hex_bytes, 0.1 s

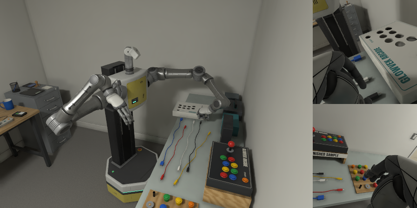R -175 571 933, 25 97 3, 55 -11 -83, 104, tips 9 -10 133, 25 112 135, 7 113 135, -11 113 131. L 371 845 1351, 11 95 29, 94 0 -34, 9, tips 17 -33 122, 18 -68 123, 7 -47 80, -11 -43 72. Base. Camera 904, -1 47 88, 100 1 0

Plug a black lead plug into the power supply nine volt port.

8008008008008008000008008008008008008008008008008008008007DA7F582280C7FE7E2EA8800800800800800800800800800800800800800800800
